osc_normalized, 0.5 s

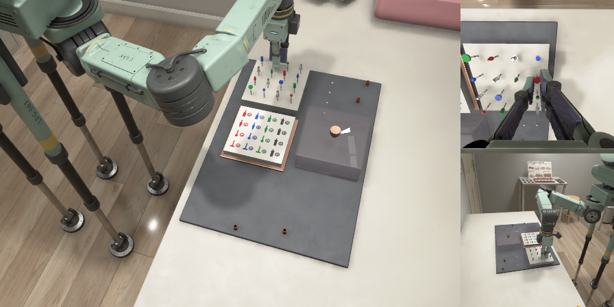R 600 239 841, 0 0 -100, -10 100 0, 9. Base. Camera 856 -524 1628, -27 48 -83, 92 40 -6

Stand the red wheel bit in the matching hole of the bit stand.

[0.008, -0.167, 0.339, 0.000, 0.006, 0.000, 1.00, 0.000, 0.000, 0.000]
